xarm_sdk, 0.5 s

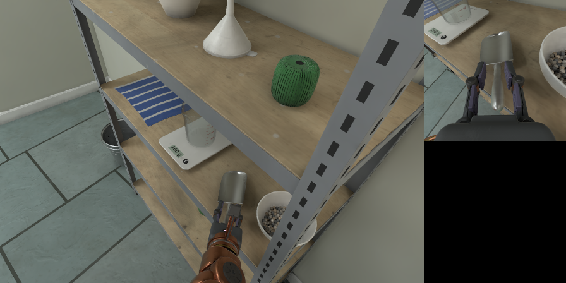R 398 -565 50, 92 -7 -39, -10 -99 -6, 33. Camera 56 -535 665, 69 5 -73, 10 -99 4
arm.set_servo_cartesian([398.3, -565.1, 50.1, -170.6, -66.6, -14.3])
arm.set_gripper_position(291)

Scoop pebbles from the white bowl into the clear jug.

arm.set_servo_cartesian([405.5, -568.3, 25.9, -169.9, -66.6, -15.2])
